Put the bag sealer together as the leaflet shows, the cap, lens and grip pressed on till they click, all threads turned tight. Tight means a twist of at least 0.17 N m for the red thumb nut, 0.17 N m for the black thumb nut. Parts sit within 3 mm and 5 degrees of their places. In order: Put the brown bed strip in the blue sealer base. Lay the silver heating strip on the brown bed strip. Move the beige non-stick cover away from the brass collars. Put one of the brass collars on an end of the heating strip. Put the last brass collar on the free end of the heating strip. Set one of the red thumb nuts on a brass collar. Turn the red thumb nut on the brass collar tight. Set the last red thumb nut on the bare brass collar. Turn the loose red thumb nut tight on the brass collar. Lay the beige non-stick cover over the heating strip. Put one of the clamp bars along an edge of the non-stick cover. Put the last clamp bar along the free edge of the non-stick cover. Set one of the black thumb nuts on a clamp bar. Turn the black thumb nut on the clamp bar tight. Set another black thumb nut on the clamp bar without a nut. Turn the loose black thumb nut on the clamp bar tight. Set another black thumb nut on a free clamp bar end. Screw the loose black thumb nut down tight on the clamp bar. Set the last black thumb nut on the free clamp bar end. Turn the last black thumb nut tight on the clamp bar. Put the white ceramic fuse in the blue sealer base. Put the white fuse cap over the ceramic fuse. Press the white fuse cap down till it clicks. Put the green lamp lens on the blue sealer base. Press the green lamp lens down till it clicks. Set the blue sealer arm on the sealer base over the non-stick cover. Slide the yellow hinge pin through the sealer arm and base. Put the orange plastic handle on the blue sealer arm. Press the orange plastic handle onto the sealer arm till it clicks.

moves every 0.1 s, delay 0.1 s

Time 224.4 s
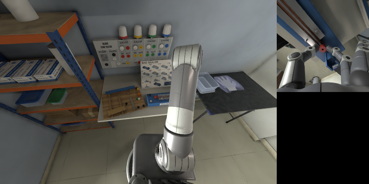C552 R597684390500600500548500588023t500475675i530618663m500521677r470617664e549551332

R501500500500447500500r500505496
R500499500500446500500
R500500500500446500500i500501499m500501500r500505496
R500500500500446500500t500504500i500504496m500498501r500505495e516497493
R500500500500447500500r500504496
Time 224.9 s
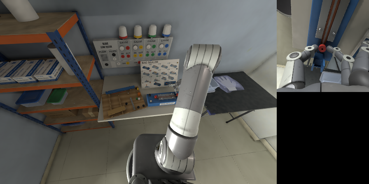C552 R597684390500600500448500585025t500473676i530621660m500522677r470621660e559548327

hold
R500500500500514500500t500501499i500501499m500498499r500503497
R500500500500543500500t500505498i500496504m500491496r500501499
R499500500500552500500t500510496i500493506m500483493r500498502
R500499500500552500500t500513495i500493506m500481492r500495504
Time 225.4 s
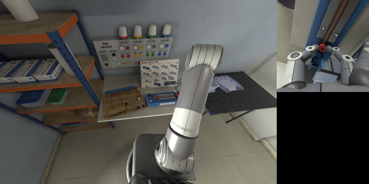C552 R597684390500600500472500596019t500476675i530621660m500519677r470619662e557549328

R500499500500551500500t500514496i500492506m500481493r500493505
R499499500500552500500t500507498i500499501m500491497r500498502
R499499500500552500500t500499500i500504497m500501500r500504497e478506509
R499499500500539500500t500498500m500502500r500504497
R499499501500517500500t500497500m500503500r500503498
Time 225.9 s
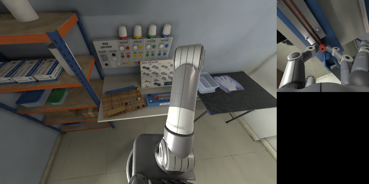C552 R597684390500600500561500580022t500475675i530620661m500521677r470617664e547552333

R500500500500504500500t500497500
hold
Rt500499500m500501500r500501499
Ri500502498m500503500r500504496
R500500500500496500500i500503497r500506495
R500500500500477500500i500503497r500505496
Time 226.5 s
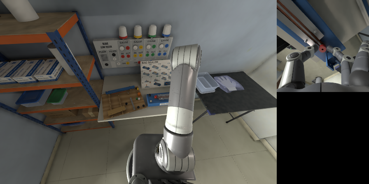C552 R597684390500600500563500578028t500473675i530621661m500524677r470617664e547552333

R500500500500458500500i500505496m500502501r500508493
R501499499500450500500t500499501r500505496
R500499500500449500500
R500500500500449500500
R500500500500449500500t500504500m500495500
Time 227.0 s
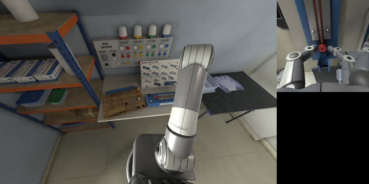C552 R597684390500600500484500599031t500472676i530625657m500526678r470624658e557549328

R501499500500449500500t500506500e516497493
R501499500500456500500m500494500
R500500500500494500500t500503499i500499501m500496499r500499500
R500501500500535500500t500507497i500496503m500490496r500496503
R499501500500552500500t500511495i500493506m500482492r500493506
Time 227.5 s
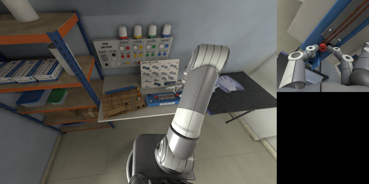C552 R597684390500600500438500578022t500476676i530625657m500521678r470623658e560548327

R499500500500554500500t500513495i500493506m500481492r500492506
R499499500500554500500i500492506r500492506e479505509
R499499500500553500500t500510497i500495504m500486495r500496503
R499499501500553500500t500503499i500501499m500495499r500502499
R499499501501546500500t500499500i500505496m500501500r500505496
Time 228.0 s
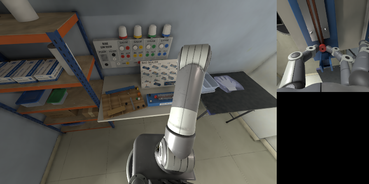C552 R598684389500600499536501593018t500477675i530615665m500519677r470614665e549551332

R499499501501507500500t500498500m500502500
R499500500500466500500t500497500m500503500
R501500500500449500500e516495493
R501499500500446500500
R500499500500446500500
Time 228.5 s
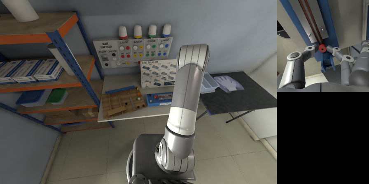C552 R597684390500600500508500600025t500474676i530620661m500522677r470619661e554549329

R500500499500447500500t500503501i500505496m500497501r500506496
R501500500500447500500t500504501
R500500500500454500500t500504500
R500500500500493500500t500505498i500499500m500493497r500499501
R500500500500534500500t500509496i500495504m500486494r500494505
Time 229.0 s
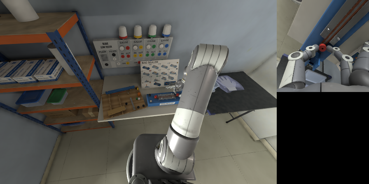C552 R597684390500600500427500569021t500476676i530625657m500520679r470625657e562548326

R499500500500552500500i500493506m500485493r500493506
R499499500500555500500i500492506m500486495r500492506e478504510
R499499500500554500500t500511496i500492506m500483493r500492506
R499499500500553500500t500509497i500496503m500487495r500495504
R499499500500553500500t500503499i500503498m500496498r500502499
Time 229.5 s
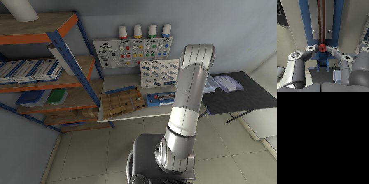C552 R597684389500600500517500599018t500477675i530614665m500518677r470614665e551550331

R499499500500546500500t500499500i500505496m500501500r500505496
R499499501500507500500t500498500m500502500
R499499501500466500500t500496500m500503500
R501500500500449500500
R501500499500446500500
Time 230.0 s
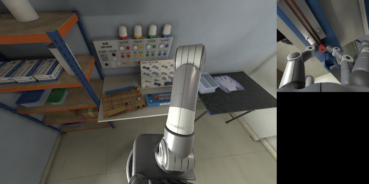C552 R597684390500600500529500596024t500474676i530618662m500522677r470618662e552550330

R500500500500446500500m500501500e517496492
R500500500500447500500t500504500i500506495m500497500r500506495
R500499500500447500500
R500499500500454500500
R500500500500493500500t500501500i500501499r500501499
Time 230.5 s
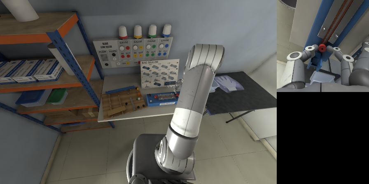C552 R597684390500600500433500574023t500475676i530623658m500521678r470624658e562548326

R500500500500534500500t500505498i500496504m500491497r500496503
R499500500500552500500t500510496i500493506m500482493r500493506
R499500500500554500500t500513495i500493506m500481492r500492506e479504510
R500500500500554500500t500514495i500492506m500481492r500492506
R500500500500554500500t500510497m500486495r500495503
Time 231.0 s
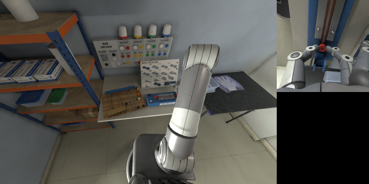C552 R597684390500600500495500600018t500477675i530618663m500518677r470617663e553550330

R499500500500553500500t500503499i500501499m500495499r500502499
R499499500500545500500t500499500i500505497m500501500r500505496
R499500500500507500500t500497500m500502500
R500500500500466500500t500496500m500503500
R501500499500449500500t500497500e517494492
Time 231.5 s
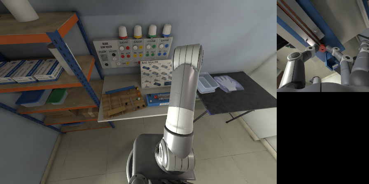C552 R597684390500600500548500588022t500475675i530619662m500521677r470618662e551551331

R500500500500446500500r500501500
R500500500500446500500i500501499m500502500r500502499
R501499500500447500500t500503501i500506495m500498501r500505496
R501499500500447500500
R500500500500454500500t500504501
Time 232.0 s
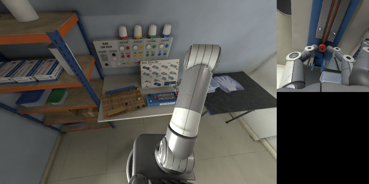C552 R597684390500600500448500586025t500474676i530623659m500522678r470622659e561548326

R499500500500493500500t500501499i500501499m500498499
R499500500500534501500t500507498i500498502m500489497r500497502e486502507
R499500500500552500500t500512496i500494505m500482493r500493506
R500500500500554500500t500514495i500492507m500478491r500492506
R500500500500554500500i500492506m500480492r500492506
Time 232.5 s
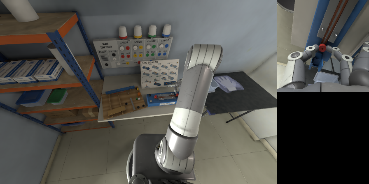C552 R597684390500600500475500597018t500476676i530621660m500518678r470620661e556549329

R500500500500554500500t500510497i500496504m500485495r500496503
R499500500500553500500t500503499i500502499m500495498r500502499
R499499500500545500500t500499500i500506496m500501500r500505496
R499500500500507500500t500497500m500502500r500504497
R499500500500466500500t500496500m500503500
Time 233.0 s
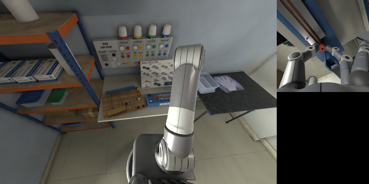C552 R597684390500600500560500580021t500476676i530619662m500520678r470618662e548551332

R501500500500449500500t500496500m500503500
R501500500500446500500t500498500e517495492
R500500500500446500500i500501499m500503500r500502499
R499500500500446500500t500504500i500504496m500497500r500505496
R501499500500447500500t500505500
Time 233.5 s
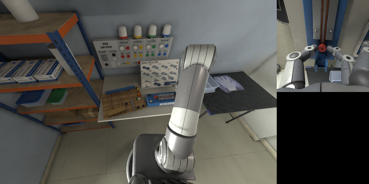C552 R597684390500600500467500594028t500472676i530621660m500524678r470621660e559549327

R501499500500455500500
R500500500500492500500t500501499i500501499m500498499
R499500500500532500500t500505498i500497503m500490496r500499500
R499500500500549500500t500510496i500494505m500482493r500496503
R500500500500552500500t500513495i500493506m500480492r500493506e479504509
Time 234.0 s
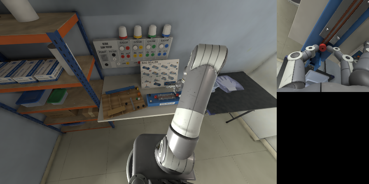C552 R597684390500600500453500588020t500476675i530623658m500519677r470620661e558549327

R500500500500552500500i500492506r500494505
R500499500500551500500t500510497i500495504m500486495
R500499500500551500500t500503499i500501499m500495498r500501499
R499499500500548500500t500499500i500505496m500501500r500504497
R499499500500529500500t500498500m500502500r500504497
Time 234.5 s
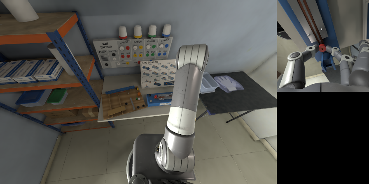C552 R597684390500600500549500587019t500476675i530617663m500519677r470613667e548551332

R500500500500509500500t500496500m500503500
Rt500497500
Rm500502500
R499500500500496500500i500502498m500503500r500504497
R499500500500477500500i500503497m500504501r500506495
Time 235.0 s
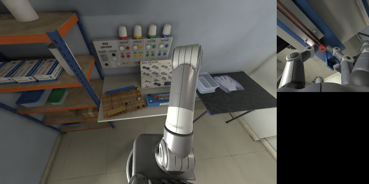C552 R597684390500600500563500578026t500473675i530620660m500522677r470617664e547552332

R501500499500458500500t500499501i500504497r500506495
R501500499500450500500r500505495
R500499500500449500500r500503497
R500500500500449500500r500503497e515496493
R500500500500449500500t500504500m500496500
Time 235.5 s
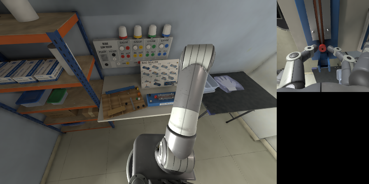C552 R597684390500600500484500599031t500471676i530625657m500525678r470621661e557549328

R500500500500449500500t500505500m500495500r500504496
R500499500500456500500t500505500m500495500
R500500500500494500500t500502499m500497499
R500500500500535500500t500507498i500496504m500490497r500502498
R499500501500552500500t500512496i500493506m500482493r500499501
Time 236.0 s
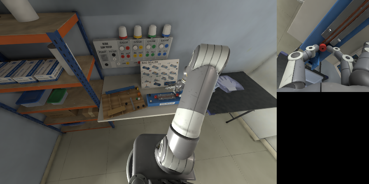C552 R597684390500600500438500578022t500476676i530625657m500521678r470620661e560548327

R500500500500554500500t500515495i500493506m500479492r500495504
R500500500500553500500i500492506r500493505e479505509
R499500500500554500500t500511496i500495504m500485494r500495504
R499499500500554500500t500503499i500501499m500495498r500502499
R499499500500545500500t500499500i500505496m500501500r500505496
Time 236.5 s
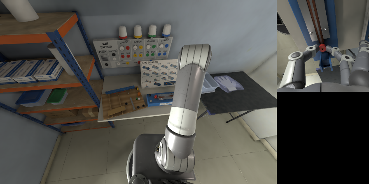C552 R597684389500600500537500593018t500477676i530615665m500519677r470614666e549551331

R499500501500507500500t500497500m500502500
R499500501500466500500t500496500m500503500
R501500500500449500500t500496500m500503500
R501500499500446500500
R500500499500446500500t500499500i500502498m500503500r500506495e517495492
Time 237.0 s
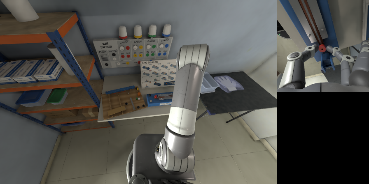C552 R597684390500600500509500600027t500473676i530620661m500523678r470614666e555549329

R500499500500446500500t500504500i500505496m500497500r500510491
R500499500500447500500t500505500m500496500
R501500500500455500500t500505500
R500500500500493500500t500501499m500499499
R499500500500534500500t500505498i500497503m500491497r500503497
